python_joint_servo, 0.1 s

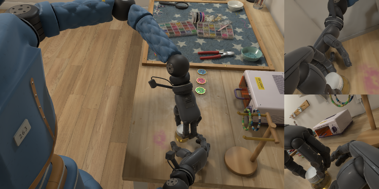R joints 51 10 -46 65 90 -39 13, 613 75 32, -28 86 -42, 95 31 0, 72, tips 17 3 123, 28 91 125, 6 91 125, -13 40 67. L joints 99 36 -107 88 101 -37 -17, 598 112 53, 0 0 -100, -46 89 0, 34, tips 16 -20 123, 26 -70 125, 6 -72 124, -14 -43 57. Torso joints 255. Camera 511 -411 742, -7 70 -71, 100 9 -1
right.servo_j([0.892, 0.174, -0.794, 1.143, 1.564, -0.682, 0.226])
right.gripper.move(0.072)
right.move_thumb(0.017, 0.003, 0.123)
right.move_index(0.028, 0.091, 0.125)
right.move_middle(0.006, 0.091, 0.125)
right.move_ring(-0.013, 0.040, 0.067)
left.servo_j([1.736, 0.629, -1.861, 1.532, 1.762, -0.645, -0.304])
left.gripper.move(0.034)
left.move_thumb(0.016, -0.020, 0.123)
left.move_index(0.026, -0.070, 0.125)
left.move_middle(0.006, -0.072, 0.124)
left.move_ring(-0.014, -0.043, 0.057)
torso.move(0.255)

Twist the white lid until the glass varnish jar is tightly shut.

right.servo_j([0.889, 0.145, -0.821, 1.143, 1.529, -0.649, 0.259])
right.gripper.move(0.071)
right.move_thumb(0.017, 0.002, 0.124)
right.move_index(0.027, 0.090, 0.125)
left.servo_j([1.690, 0.625, -1.812, 1.487, 1.852, -0.698, -0.502])
left.gripper.move(0.020)
left.move_thumb(0.020, -0.054, 0.113)
left.move_index(0.025, -0.053, 0.120)
left.move_middle(0.006, -0.054, 0.119)
left.move_ring(-0.013, -0.043, 0.057)
